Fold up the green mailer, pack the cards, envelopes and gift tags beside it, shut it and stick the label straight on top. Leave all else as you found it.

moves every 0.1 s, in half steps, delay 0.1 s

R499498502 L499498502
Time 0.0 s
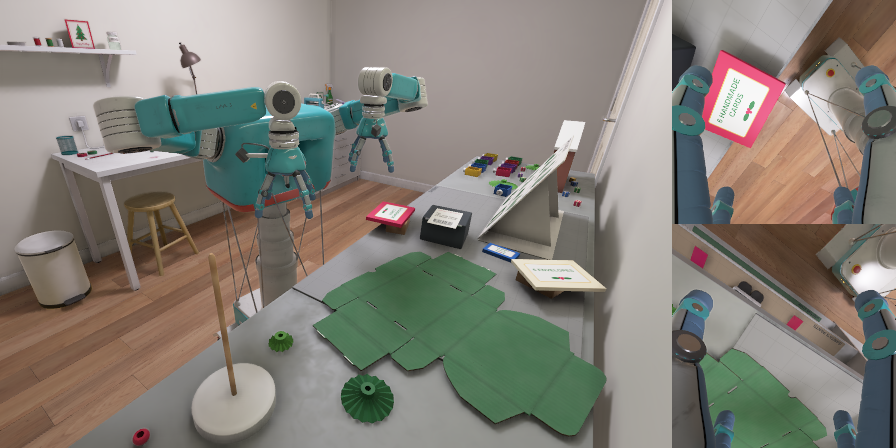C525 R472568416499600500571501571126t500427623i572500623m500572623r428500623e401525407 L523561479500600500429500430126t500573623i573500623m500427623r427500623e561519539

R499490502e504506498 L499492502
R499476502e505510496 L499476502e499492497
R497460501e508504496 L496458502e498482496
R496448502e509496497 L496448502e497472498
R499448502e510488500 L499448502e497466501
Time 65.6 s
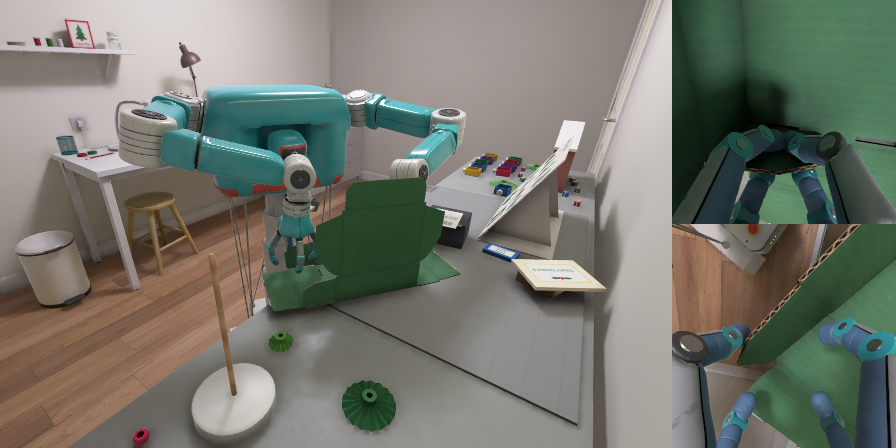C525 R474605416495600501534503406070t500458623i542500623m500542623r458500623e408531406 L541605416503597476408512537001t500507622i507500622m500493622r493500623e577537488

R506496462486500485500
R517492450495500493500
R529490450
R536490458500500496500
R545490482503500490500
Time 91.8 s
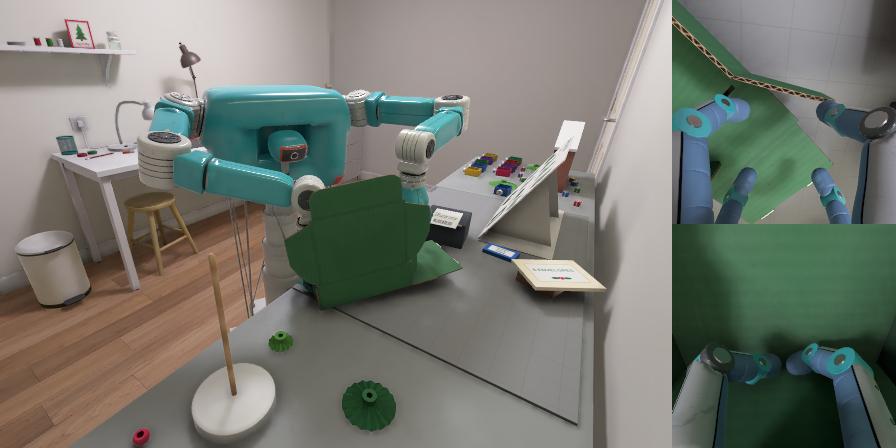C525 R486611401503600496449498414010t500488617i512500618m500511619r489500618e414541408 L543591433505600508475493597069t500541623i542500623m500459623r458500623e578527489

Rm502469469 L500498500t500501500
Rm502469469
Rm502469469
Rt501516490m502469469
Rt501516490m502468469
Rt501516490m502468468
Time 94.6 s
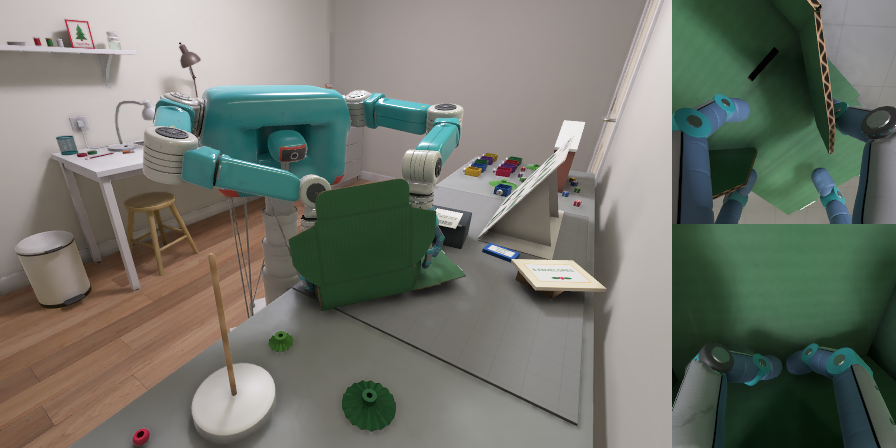C525 R488611402503596473447479418009t500489615i512500619m500511619r489500618e417539409 L545599416504600496480505598070t500543623i542500623m500459623r458500623e572534482

Rt500515491i469500472m500469471 L447502488493500519500
L444502489493500519500
L441502489496500519500m500499500
L443504490496502519500
L446504490494502518500t500501501
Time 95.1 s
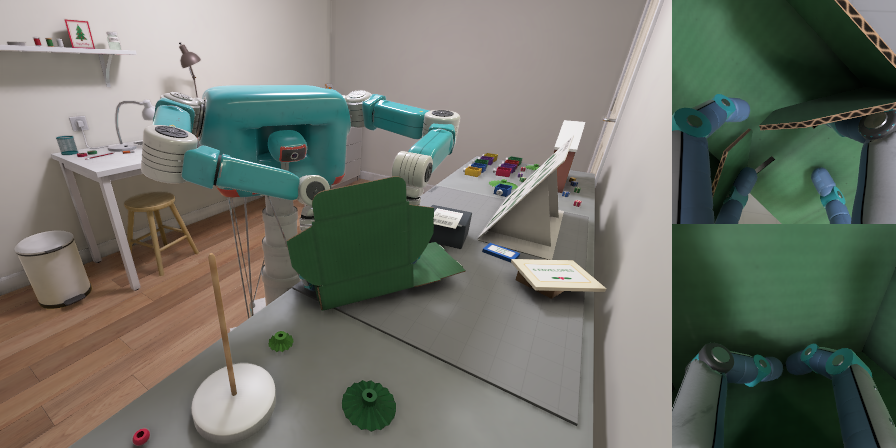C525 R488611402505595470447477418009t500489615i512500619m500511619r489500618e416539409 L530600412487599492479506598068t500540623i542500623m500459623r458500623e569538480

L465502493496500511500
L487498499t500502500
L501480503m500499500
Rt500514493 L509460505
L513448505
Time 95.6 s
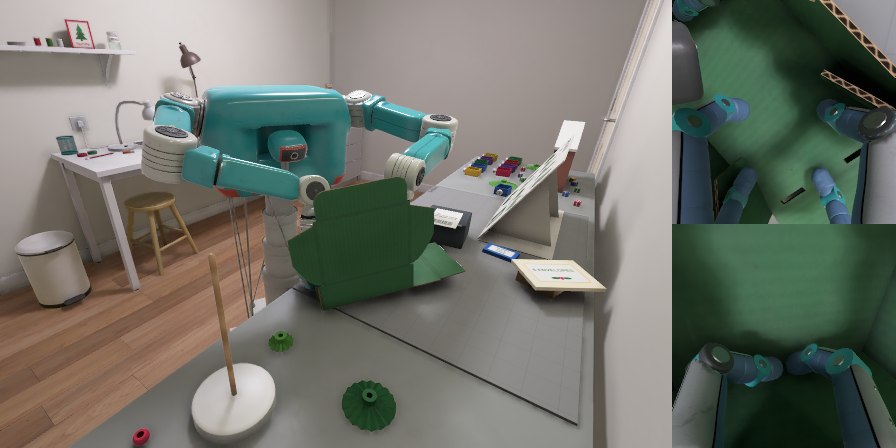C525 R488611402505595470447477418009t500489615i512500619m500511619r489500618e417539409 L524598411480597489479506598070t500542623i542500623m500459623r458500623e569538480

L517450507m500498500e515466511
L534458517494496503500
L557464528485492505500
L573472537482488508500m500500501
L570472535482490508500m500501500
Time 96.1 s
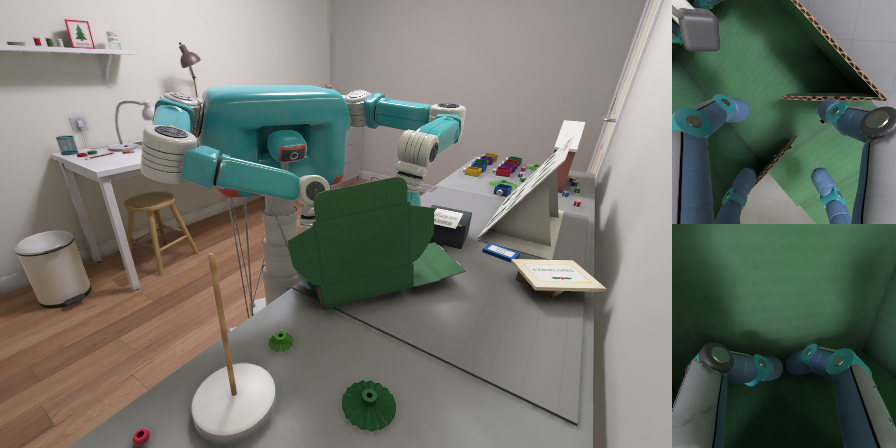C525 R488611402505595470447477418009t500489615i512500619m500511619r489500618e417539409 L534587416478596481475513596071t500542623i542500623m500457623r458500623e581532492

L544482523488494505500t500499500
hold
hold
L500498500
hold
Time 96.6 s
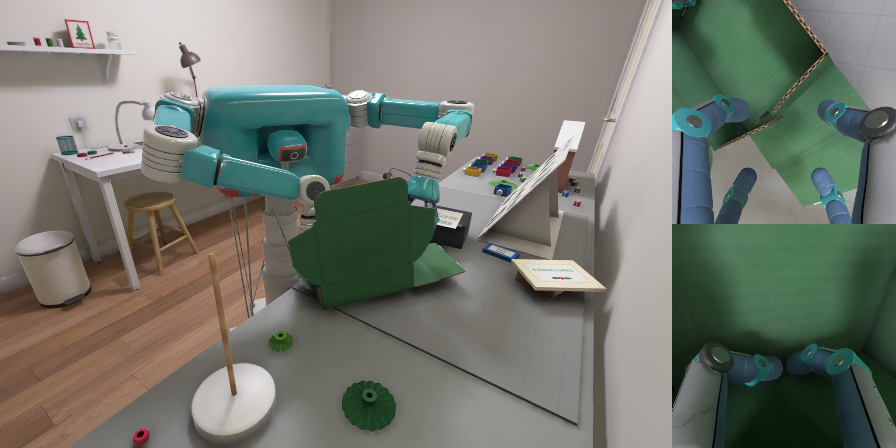C525 R488611402505595470447477418009t500489615i512500619m500511619r489500618e417539409 L542584420476594474471519594070t500542623i542500623m500458623r458500623e585531499

hold
L512498500496502500500
Rt500513493i469501471m500469470r529501474 L534498501489506498500
L558498503486508496500
L575498506486510496500
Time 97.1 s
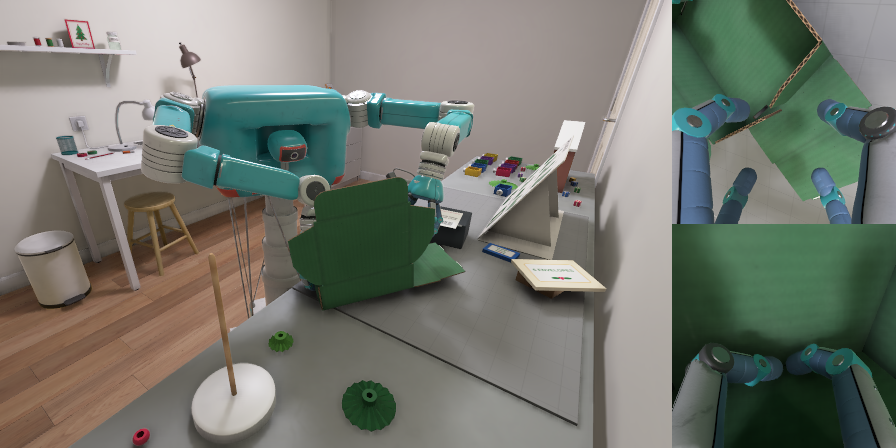C525 R488611402505595470447477418009t500489615i512500619m500511619r489500618e417539409 L547584420476592470474524593070t500542623i542500623m500458623r458500623e588532504

L584500507486510496500
L587500506484508495500
Rt500513494i469501471r529501474 L582510506484508495500
Ri469501471r529501474 L572524507484510495500
Ri469501471r529501475 L548540505489508496500
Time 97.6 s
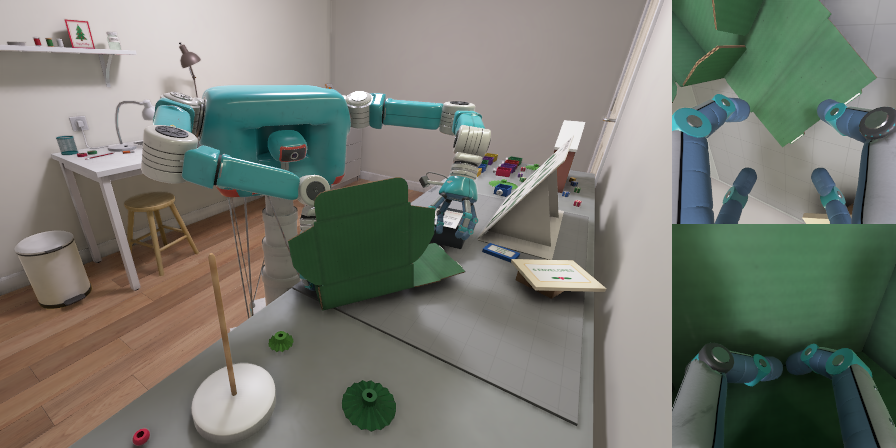C525 R488611402505595470447477418009t500489615i512500619m500511619r489500618e417539409 L569586421477588459483538591070t500541623i542500623m500458623r458500623e593535515

Ri469501471r529501474 L521548503
Ri469501471r529501474 L500552500
Ri469501471r529501474 L492550498
Ri469501470r529502474 L480536495
Ri469501470r529502474 L464514491t500501500m500499500r499500500
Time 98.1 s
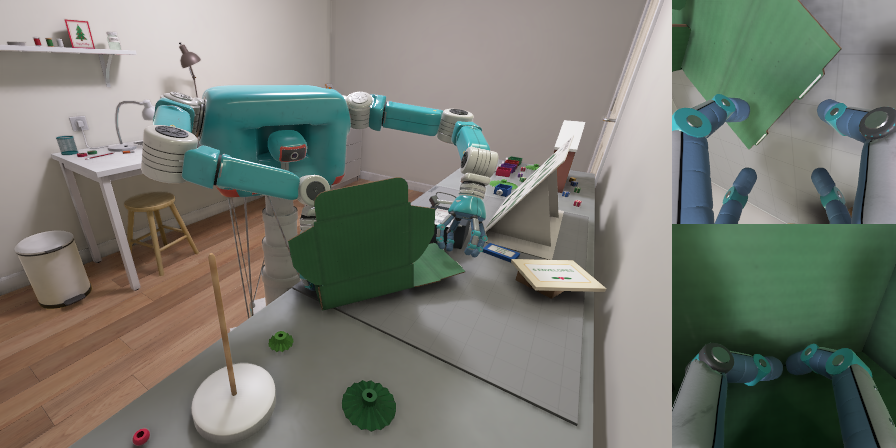C525 R488611402505595470447477418009t500489615i512500619m500511619r489500618e417539409 L572599421477587456486541590070t500541623i542500623m500458623r458500623e592541515

R496512500494500503500i469502470r529502474 L467494490499496506500t500508500i508500500m500492500r492500500
R497512501492500509500i469502470m499468469r529502474 L482480492497492512500
R497512501492500514500i469502470r529502474 L490472494494484518500t500508500
R497512501491500516500t500512495i469502471r529502474 L490466497492474521500t500505500i503500500
R497514501491500516500i469502471r529502474 L489462498493462528500t500504500e509486524
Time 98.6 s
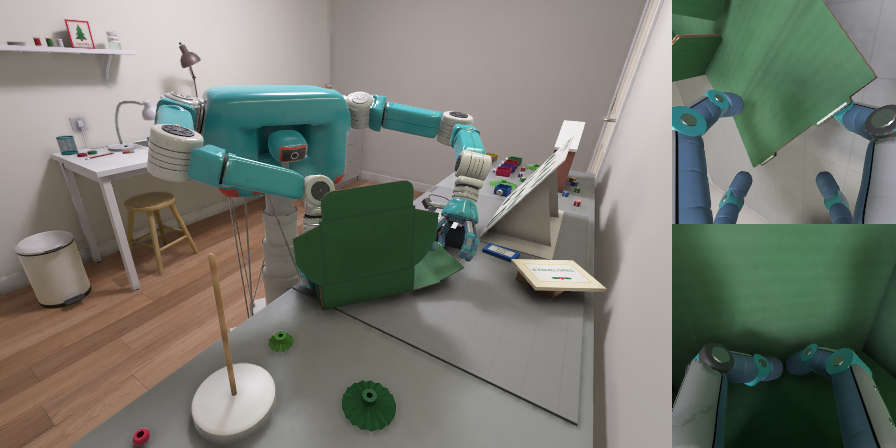C525 R488611402498595468449472419009t500489615i512500619m500511619r489500618e421538410 L567596419473583452475542587084t500549623i549500623m500451623r451500623e592541516

R497514501491500516500i469502471m499468469r529502474 L489460498496450539500
R496514500491500511500i469502471m499468469r529502474 L492470498499460534500
Ri469502471m499468469r529502474 L497486498499480518500
Ri469502471m499468469r529502474 Lt500499500
Ri469502471m499468469r529502474
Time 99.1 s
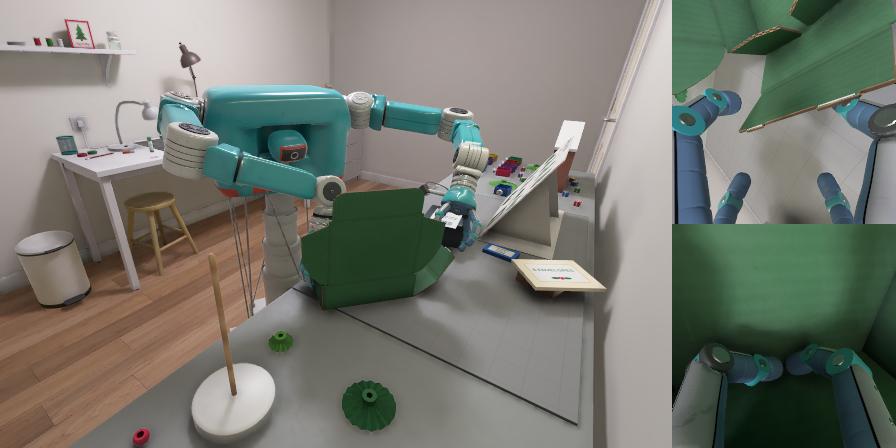C525 R488611402489593465452465420009t500489615i512500619m500512619r489500618e425538412 L565589419470575442442534574088t500553623i550500623m500451623r450500623e594539520

Ri469502471m499468469r529502474 Lt500498500
Ri469502471m499468469r529502474 L492492502502486513500t500498500
Ri469502471r529502474 L479484504504466537500
Rt500515491i469500473m500469471r529500475 L469484505511454553500t500498500
L466494503519454559500
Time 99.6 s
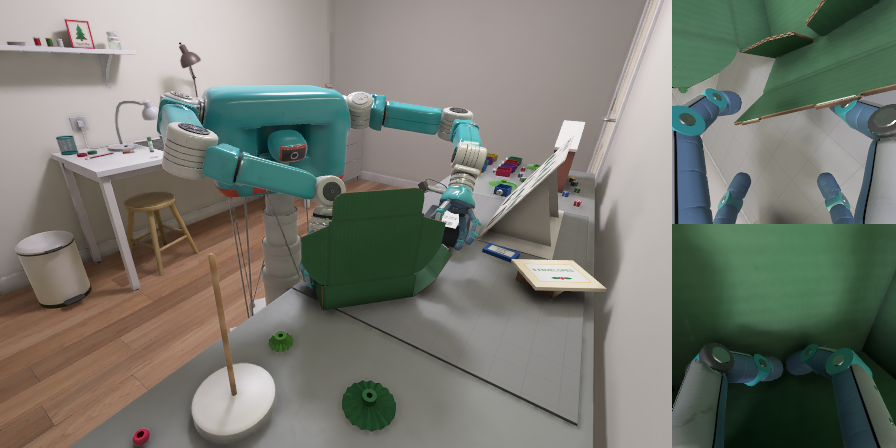C525 R488611402490593465452465420009t500489615i512500619m500512619r489500618e425538412 L563588419467571438426521564086t500550623i550500623m500451623r450500623e594540522

L460504498526468552500
L453512489528490539500t500499500i499500500m500501500r501500500
L443520483525510524500
L434526483518524513500t500502500i501500500m500499500r499500500
L437524482516526512500i501500500m500499500r499500500
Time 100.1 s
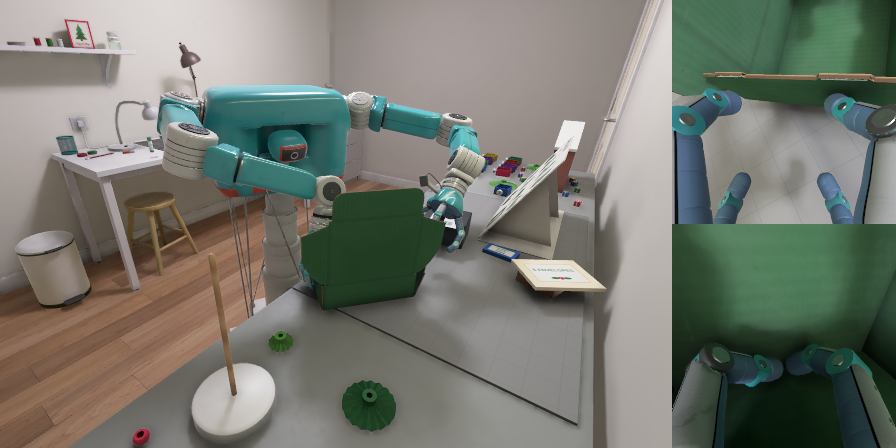C525 R488611402490593465452465420009t500490614i512500619m500512619r489500618e425538412 L550590417449570450418478553083t500547623i549500623m500451623r451500623e590546513

L444514481521522516500i501500500r499500500
L447504483527516518500t500504501
L447496483531512511500t500506501
L460494489524508502500
L481496493510504499500t500504500
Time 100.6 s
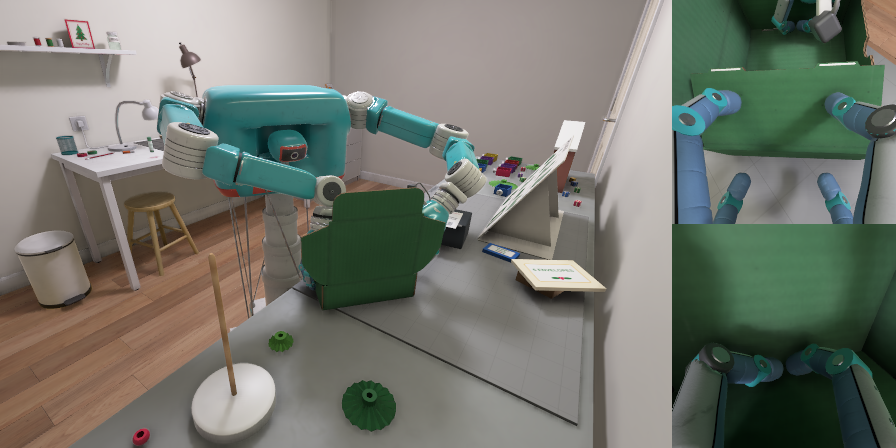C525 R488611402490593465452465420009t500490614i512500619m500512619r489500618e426538412 L535592414433571476432456559086t500550623i550500623m500450623r450500623e582548497

hold
L500500500
Li501500500m500499500r499500500
L499502497502500492500
L497504494504498481500
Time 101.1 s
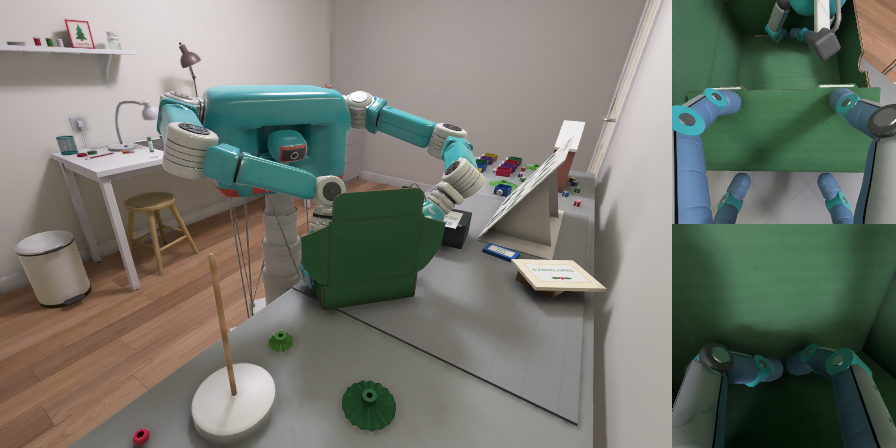C525 R488611402490593465452465420009t500490614i512500619m500512619r489500618e426538412 L534593413435573479432456559090t500553623i550500623m500450623r450500623e581547496

L494506490506498473500t500499500m500499500
L494506487507498472500
L494506487507498472500t500496500
L495506488505498471500t500496500i499500500m500501500r501500500
L493508492504498472500t500495500i496500500m500504500r504500500e483470474
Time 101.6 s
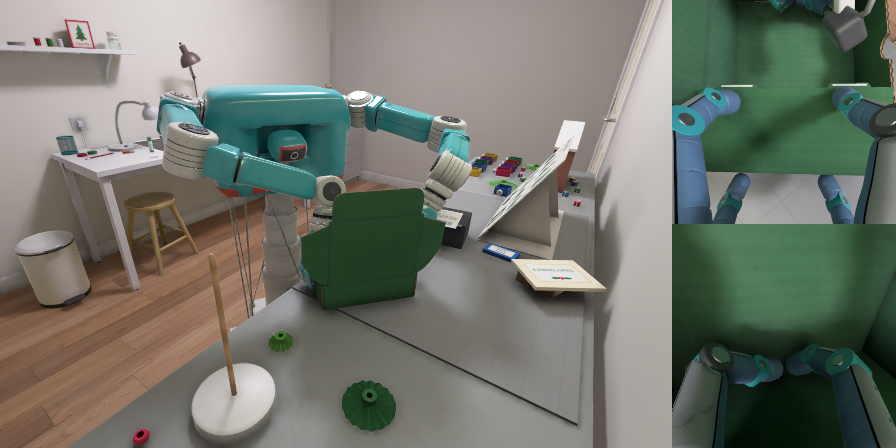C525 R488611402490593465452465420009t500490614i512500619m500512619r489500618e426538412 L533595411455588483422471555091t500554623i550500623m500449623r450500623e577540489

L494512494506500473500t500489500i487500499m500514499r513500499
L495514497506500473500t500482499i477500497m500523497r523500497
L497516498506498473500t500480498i477500496m500523496r523500496
L494522499506498473500t500482497i481500496m500521496r521500496
L489528498507500472500t500483497i485500496m500521495r522500495
